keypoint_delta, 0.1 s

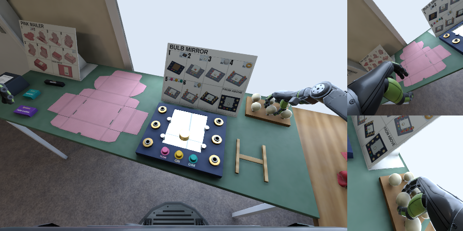R 486 552 475, 0 100 -1, -34 1 94, 38, tips 15 21 124, 24 73 126, 6 74 125, -10 40 59, -21 40 53. L -483 301 264, 1 100 1, -19 1 -98, 45, tips 15 -16 125, 24 -77 125, 6 -77 125, -10 -40 66, -22 -39 59. Base. Head 0 52. Camera 611, 0 79 62, 100 0 0

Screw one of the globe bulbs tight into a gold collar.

R499473500494501513504501485t501515497i499492499m500492498r500501499l500501499 L500500500501500504499500495t500500500i500500500m500501500r500500500l500500500 B500500500
